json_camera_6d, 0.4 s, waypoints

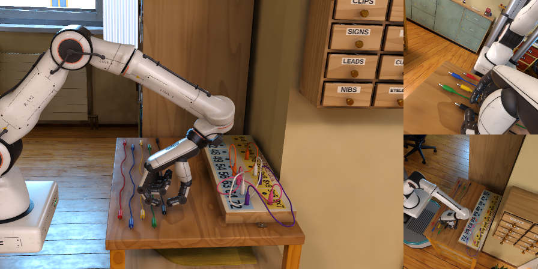R -104 195 1313, -7 99 14, -99 -6 -13, 3, tips 24 49 155, 26 85 156, 9 61 105, -14 57 94, -31 55 85. Base. Camera 1438, 5 -94 -35
{"arm": {"position": [-0.104, 0.195, 1.313], "rotation": [0.121, 0.152, -0.981, -0.990, -0.055, -0.131], "gripper": 0.003, "thumb": [0.024, 0.049, 0.155], "index": [0.026, 0.085, 0.156], "middle": [0.009, 0.061, 0.105], "ring": [-0.014, 0.057, 0.094], "little": [-0.031, 0.055, 0.085]}, "base": [0.000, 0.000, 0.000]}

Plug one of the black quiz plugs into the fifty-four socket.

{"arm": {"position": [-0.104, 0.207, 1.317], "rotation": [0.122, 0.152, -0.981, -0.990, -0.053, -0.131], "gripper": 0.003, "thumb": [0.024, 0.050, 0.155], "index": [0.025, 0.083, 0.156], "middle": [0.008, 0.061, 0.106], "ring": [-0.014, 0.057, 0.094], "little": [-0.030, 0.055, 0.085]}, "base": [0.000, 0.000, 0.000]}
